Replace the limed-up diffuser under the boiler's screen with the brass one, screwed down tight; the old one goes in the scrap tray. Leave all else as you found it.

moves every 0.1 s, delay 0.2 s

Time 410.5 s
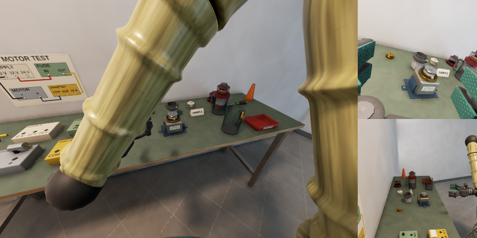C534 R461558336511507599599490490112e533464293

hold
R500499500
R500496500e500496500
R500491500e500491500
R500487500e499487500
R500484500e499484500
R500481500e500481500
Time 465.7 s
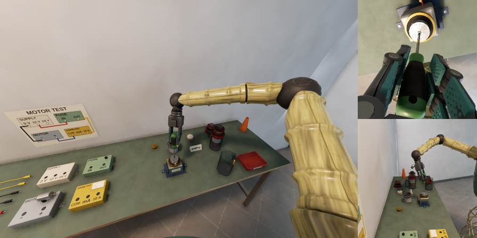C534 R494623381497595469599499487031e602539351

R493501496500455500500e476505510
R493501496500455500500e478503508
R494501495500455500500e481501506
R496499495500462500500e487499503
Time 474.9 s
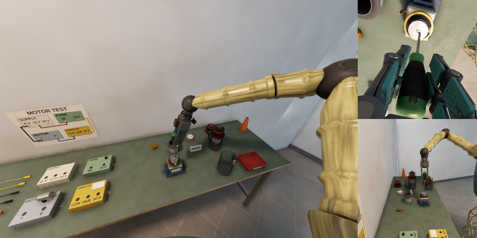C534 R498619375470595497505499400031e618519333

R498499493499538500500
R497499494500538499500e462451482
R496499494500538499500e452450481
R495499495500538500500e443450480
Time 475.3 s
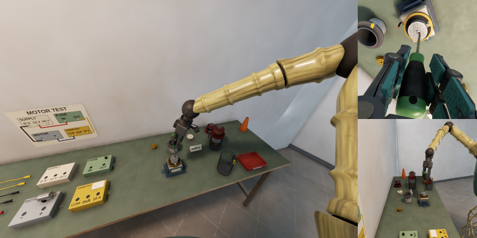C534 R498619373473595514449498414031e607499325

R495499495500538500500e435452478
R495500496500539499500e428457476
R494500496500541499500e424464475
R493499497500543500500
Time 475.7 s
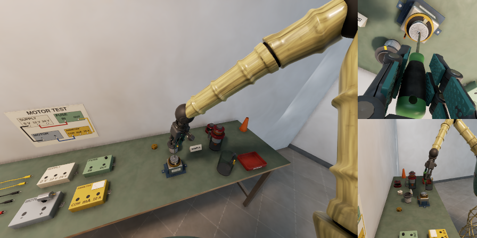C534 R496619371485595526410498457031e579478316

R492499498500546500500
R492500499499552500500e427489481
R492500501500555500500e436497487
R493500504500555500500e445503492
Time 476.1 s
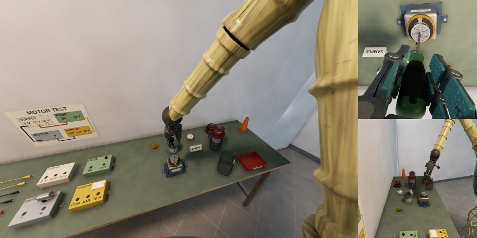C534 R493619370506596529404498527031e546469306

R495500503500541500500e463505496
R497500501500518500500e485503499
hold
hold
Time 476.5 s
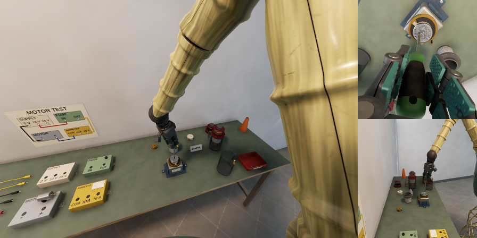C534 R491619371521596521435498576031e530470303

hold
R497501505500499499500
R496502510
R498503508501500499500
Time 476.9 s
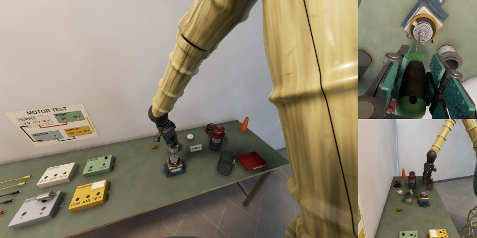C534 R491619372521595521434498575031e529471304

R501505503
R501506499500495500500
R501506498500488500500e507501504
R504504497500475500500e519497503
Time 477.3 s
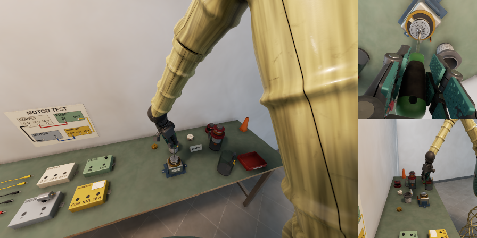C534 R491621374521595522432498573031e528472306

R505501496500462500500e533495503
R506500496500456500500e544497507
R506500498499455500500e554502513
R506500500499456499500e565508520
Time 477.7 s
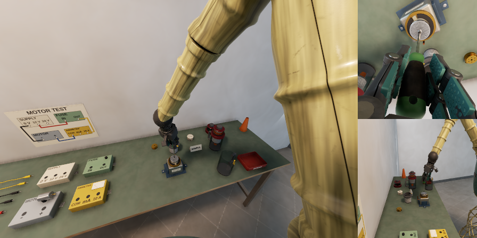C534 R492622373507595531405498530031e539470307

R506500500498456499500e575517525
R507500501498458500500e580525527
R507500501499460500500e582535528
R505501502499462500500e578542526
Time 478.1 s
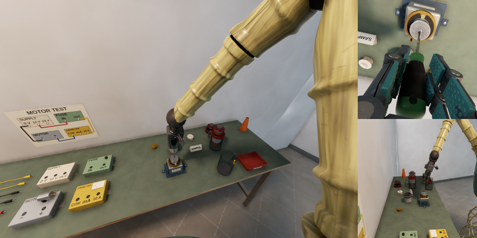C534 R495622373487595528406498465031e569476316

R504501503499464500500e571547524
R504500504500464500500e563549521
R503501505500464500500e554551520
R502501505500464500500e543550518
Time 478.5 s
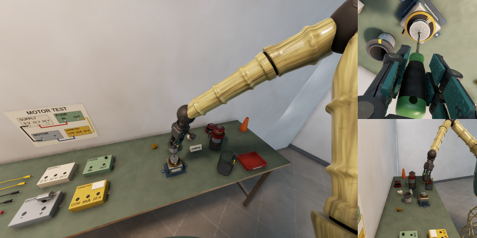C534 R497622374475595517440498420031e600496326

R501501505500463500500e533547516
R500501506500462500500e523544516
R499501506500461500500e514541517
R498501506500459500500e506535517
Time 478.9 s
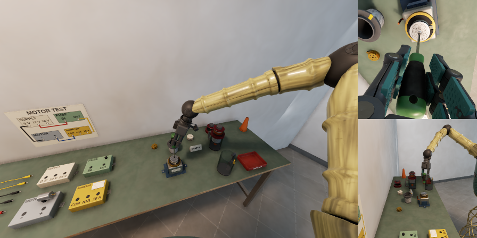C534 R498622376469595500493498400031e616517333

R496501505501457500500e497531518
R495501504501456500500e490527519
R494501504500455501500e483522519
R493501503500455501500e478519519
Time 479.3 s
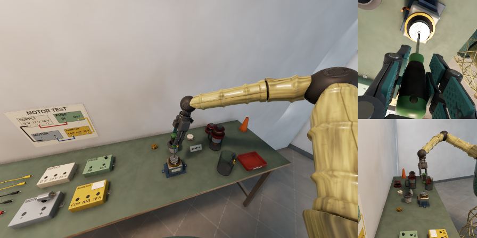C534 R497622379476595482555498416031e615532341

R492501502500455500500e475516518
R492501501500455500500e472511517
R492501500500455500500e472509515
R492501499500455500500e473507513
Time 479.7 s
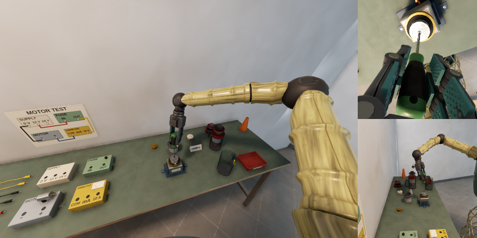C534 R495622381490595471592498462031e608537347

R492501498500455500500e473506512
R493501496500455500500e475504510
R494501495500455500500e479501507
R494501495500455500500e482499505
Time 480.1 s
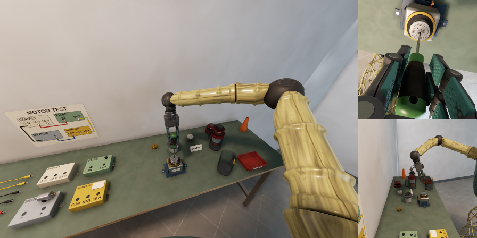C534 R492622381513595472593498537031e594541354

R495498496500462500500e486499504
R497493497500480500500
R499489499500499500500
R502491502500514500500
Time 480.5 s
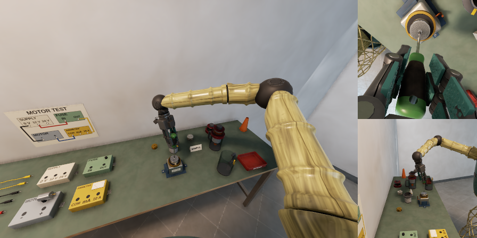C534 R490621379525595482562499578031e589540355

R503495503500528500500e509499497
R505498504500543500500e517501495
R508500503500552500500e525498491
R509499501500555500500e530495488
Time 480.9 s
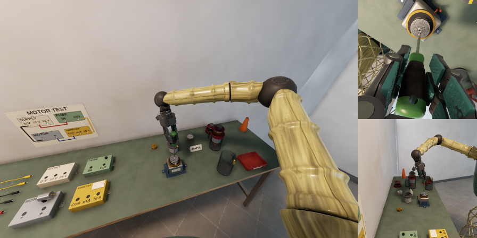C534 R492619380516595474588498547031e593539354

R509499498500556500500e534493485
R508499497500556500500e537490481
R508500495500555500500e535487479
R507499494500553500500e531483478
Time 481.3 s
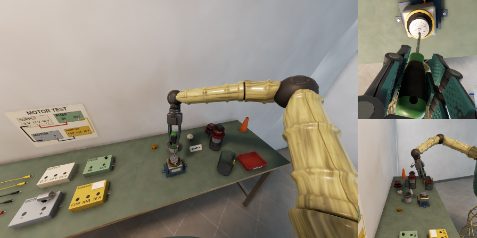C534 R495619380494595470597498475031e603537350

R506499493500551500500e526479477
R504499493500548500500e519476478
R502499492500546500500e511471479
R501499493500543500500e502467480
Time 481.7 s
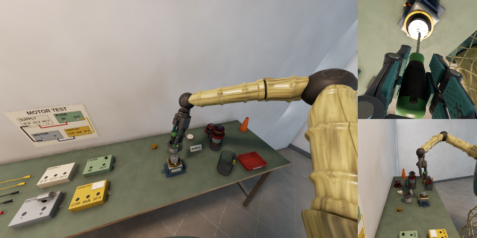C534 R498619378473595486542498409031e618527338

R500499493500540500500e494464482
R499499493500539500500e485460483
R498499493500538499500e475455483
R497499494500538499500e465452482
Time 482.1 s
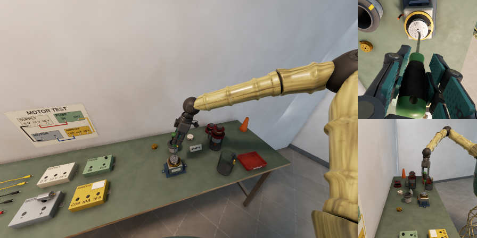C534 R498619375469595502488498401031e617516332

R496499494500538500500e456449481
R496499494500537500500e446449480
R496499495500537499500e437451479
R495500496500537499500e431456477
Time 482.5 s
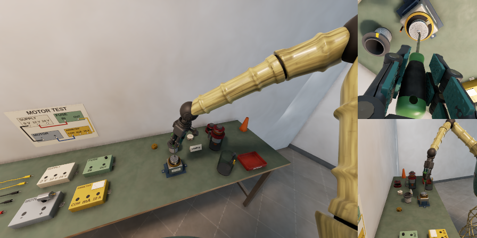C534 R497619372476595520430498428031e597490322

R494500496500539500500e425461475
R494499497500542500500e423468474
R493499498500544500500e424476476
R492500499500549500500e425485478
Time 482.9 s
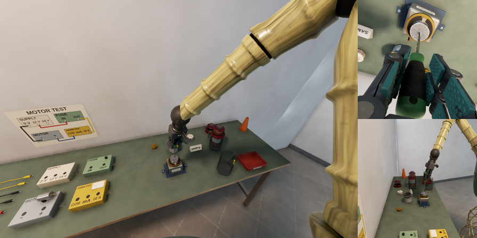C534 R495619370492595530402498480031e565472311

R492500500500554500500e429494482
R492500502500555499500e439501489
R493499503500550500500e453506495
R496500502500529500500e476505499
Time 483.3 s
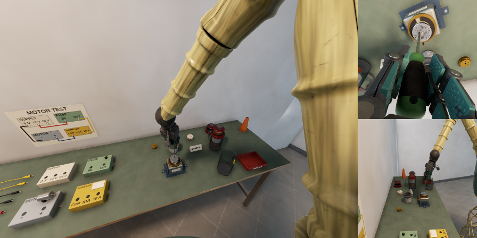C534 R492619371516595526417498556031e535469304

R499500501500509500500e493502500
hold
hold
R499501505
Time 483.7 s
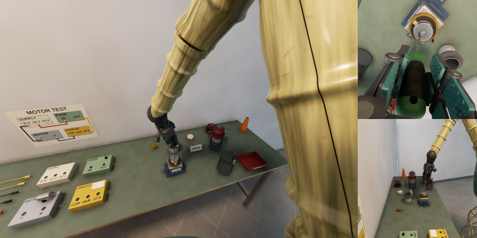C534 R491619371522595521435498576031e528470303

R498502510
R499504508
R500505502500499501500
R501506499500495501500
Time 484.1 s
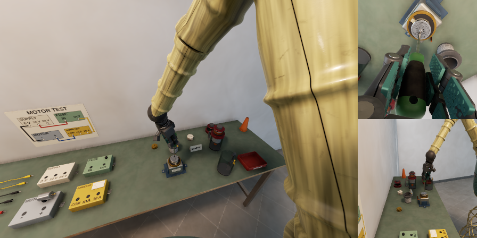C534 R491619374522595521434499576031e529471304

R501506498500489500500
R503504497500477500500e514497502
R504501496500466500500e529495503
R505501497500462500500e538497506
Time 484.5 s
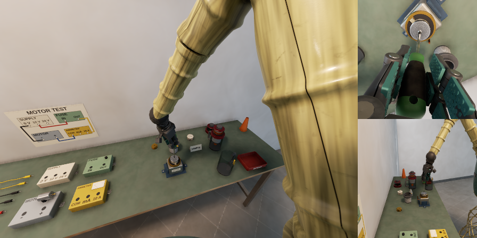C534 R491622374517595525421498561031e531472306

R506501498500461500500e545501510
R506501499499461500500e552504514
R506501499499461499500e558509518
R505501500500461499500e566517522
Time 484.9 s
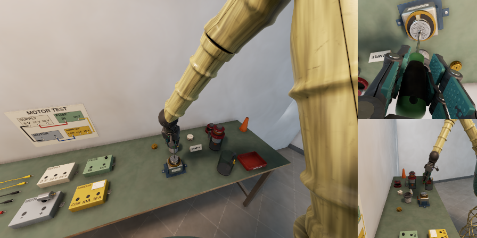C534 R493622373500595531400498507031e549471309

R505500501500464500500
R504494501499478500500
R503489501
R504490499500499499500
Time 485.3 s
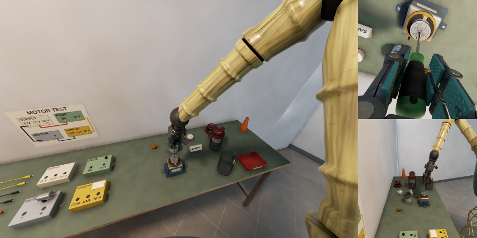C534 R495621372485595527409498459031e574478316

R506495498
R506498499
R504500500
hold
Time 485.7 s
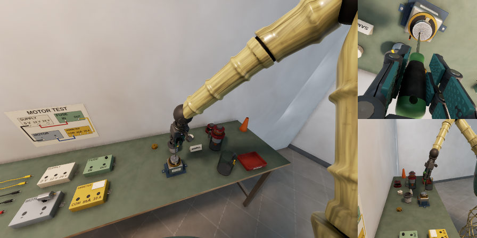C534 R498619373486595527409498458031e579478315

hold
hold
hold
R498493500500521500500e469484487
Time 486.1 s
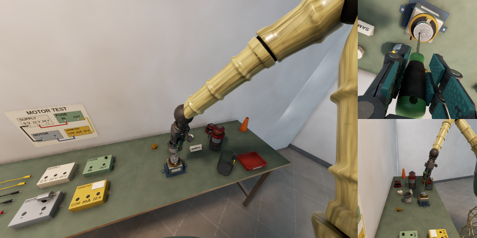C534 R498619372486595527409498458031e579478315

R494487500499542500500
R490487502500550499500
R490492505500551499500e430486481
R494495510500551499500e441497490
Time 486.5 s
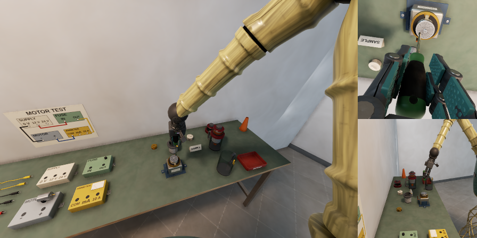C534 R496615373500595530400498507031e558469307

R497496513500551500500e449503495
R497495513500551500500e456506499
R495494512500551500500e462509503
R500496512500548501500e474510507
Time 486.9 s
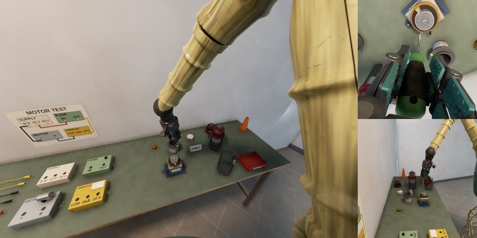C534 R494613377520595522428499569031e539469304

R510500512499545504500e490509510
R529508507498538510500e522504513
R544514500499529517500e555498513
R550520492502522521500e575497510
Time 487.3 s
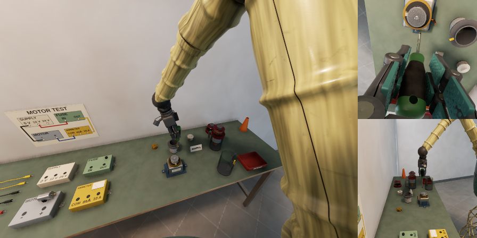C534 R499613382523597502497499600031e533473309

R548524488504519522500
R539526488505518523500
R531526490507518523500
R525528493509518523500
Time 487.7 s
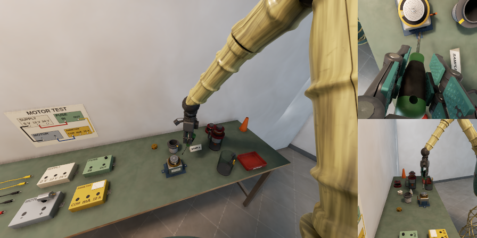C534 R519624379489599504529499596031e566474312

R520529495510517523500
R516531498512516522500
R513534500514516522500
R512537501516514521500e571562518
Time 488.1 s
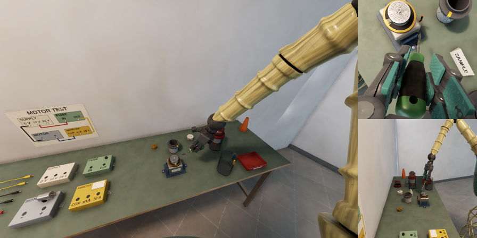C534 R528637377460588526554500584031e599486317

R513538501516512519500e560568520
R511535500515511517500e554571517
R509532499514509514500e547572513
R508530499514508512500e541573509
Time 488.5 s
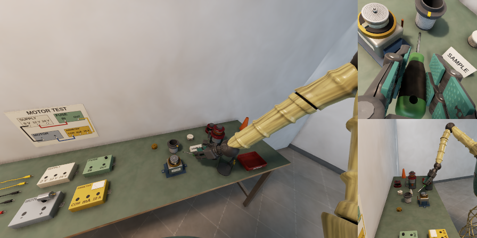C534 R534653377445565553570501572031e626514324

R508530499513507511500e535572506
R508532499512506510500e527571505
R507534499511506509500e519566506
R504534499508504506500
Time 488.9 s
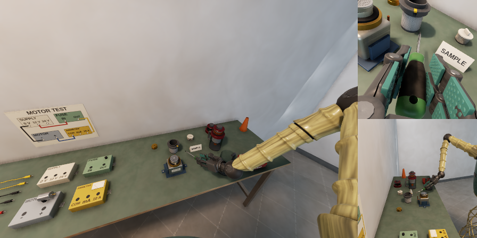C534 R538667376444544570578501563031e641544328

R500532500
R498525500
R498516499
R499507500
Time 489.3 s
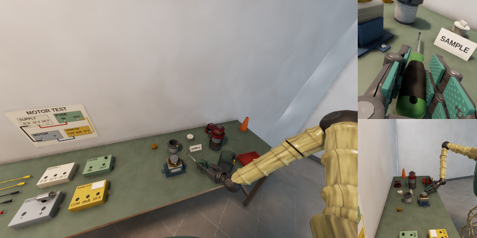C534 R539680376444536575580501560031e643562331

hold
hold
hold
hold
R499499500501500500500
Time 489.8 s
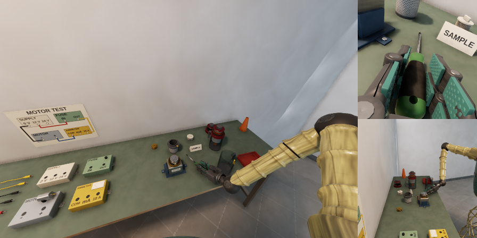C534 R539682376444536575580501560031e642564332

hold
hold
R499500500500500500519
hold
hold
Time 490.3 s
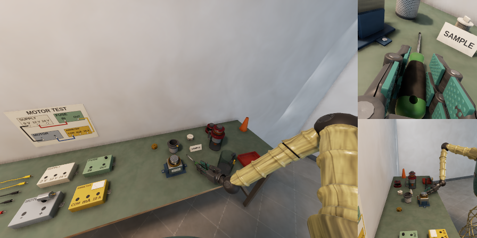C534 R539682376444536575580500560031e642564332

hold
hold
hold
R499485499
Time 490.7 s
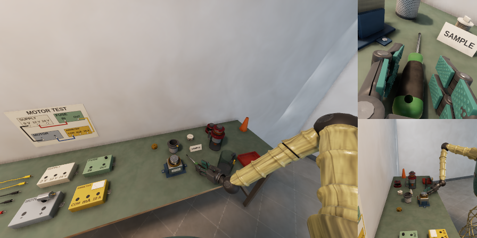C534 R539682376444536575580500560050e642564332

R498471497500501500500e505476492
R493469486500504500500e499478497
R485475475500507500503
R478480469500510500500
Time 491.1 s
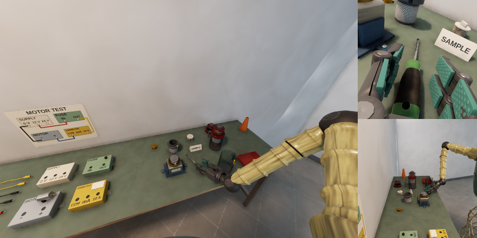C534 R538674375445535576581500559050e642557330

R473481468501513500500
R466479473501513500500
R461477482501513500504e455516535
R457476492500513501500e446513536
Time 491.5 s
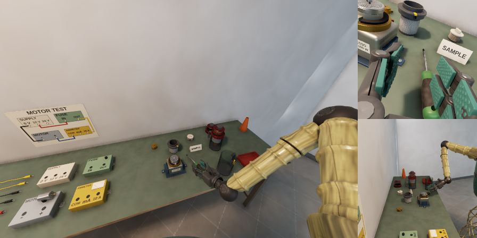C534 R529665362458535584589500545053e633561339

R455476499500513501500
R456478507501513500500
R458481515501513500503
R458483523501513500500
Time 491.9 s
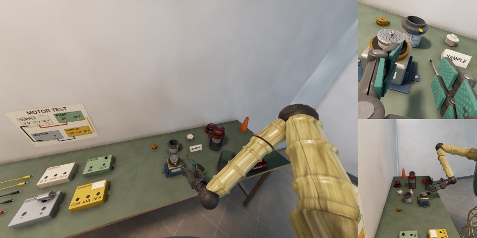C534 R510654359475535590596500526057e610566353

R462485525501512500500
R476491516501507501500
R492497505
R501499500500500500500
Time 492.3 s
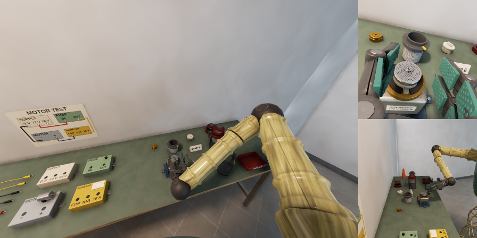C534 R494647369492535593600500508060e592569360

R502500500500500500500
hold
R499501501500500500481
R502504507e501498499
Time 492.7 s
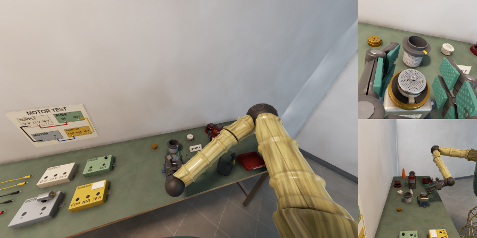C534 R493647369493535594600500507060e592569360

R503508514501500500470e503497500
R503509515e504502499
R502510512e503504499
R501511506
